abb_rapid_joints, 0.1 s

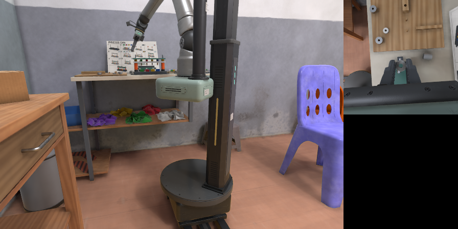R joints 36 24 14 94 21 56 100, 577 -157 976, 29 30 -91, 71 -70 0, 22. Torso joints 421. Base. Camera -402 906 876, 51 -82 -26, -85 -52 -1
MoveAbsJ [36.3,23.5,14.5,93.7,21.0,56.0,100.3], vmax, fine, tool0;
g_MoveTo 21.9;
Set_torso [420.8];
Set_base [0.0,0.0,0.0];

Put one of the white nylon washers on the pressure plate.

MoveAbsJ [37.8,22.2,14.3,96.3,21.7,55.6,98.2], vmax, fine, tool0;
g_MoveTo 0.0;
